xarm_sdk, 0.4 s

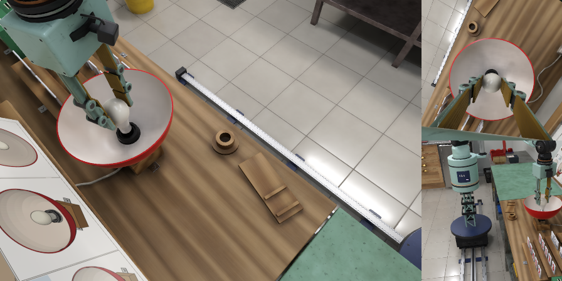R 973 541 201, 0 0 -100, -34 94 0, 53. Camera 558 629 670, 39 -31 -86, -70 -71 -7
arm.set_servo_cartesian([972.8, 540.5, 201.1, -179.9, -0.1, -160.2])
arm.set_gripper_position(254)

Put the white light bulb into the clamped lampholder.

arm.set_servo_cartesian([974.8, 540.9, 195.4, -180.0, 0.0, -160.2])
arm.set_gripper_position(241)
